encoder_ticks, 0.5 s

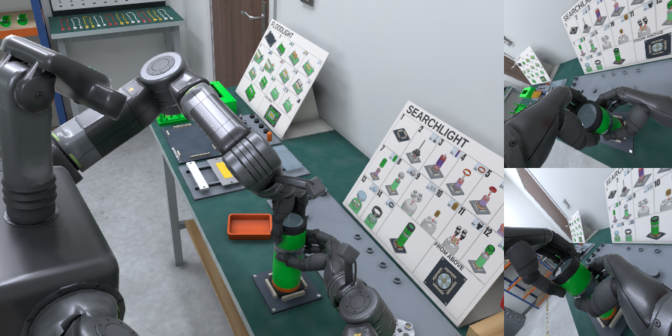R joints 58 51 -55 106 -55 36 -160, 467 -46 910, -40 88 -25, 91 42 1, 50, tips 19 15 124, 23 81 126, 5 79 126, -12 77 121, -27 75 109. L joints 122 6 -94 101 79 -102 118, 464 -35 956, 0 0 -100, -89 -45 0, 52, tips 13 -12 124, 19 -81 126, 3 -77 126, -12 -73 122, -28 -75 109. Torso joints 181. Base. Camera 33 -611 1533, 44 72 -53, 85 -52 0
2706,2627,1424,3258,1428,2454,228,50,19,15,124,23,81,126,5,79,126,-12,77,121,-27,75,109,3434,2112,977,3194,2951,883,3390,52,13,-12,124,19,-81,126,3,-77,126,-12,-73,122,-28,-75,109,181,0,0,2048

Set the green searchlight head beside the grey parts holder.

2716,2634,1415,3269,1417,2450,248,32,19,14,124,23,80,126,5,78,126,-12,76,121,-27,75,109,3467,2108,966,3190,2979,896,3390,35,20,-45,117,20,-62,122,4,-68,123,-12,-73,122,-28,-74,109,177,0,0,2048
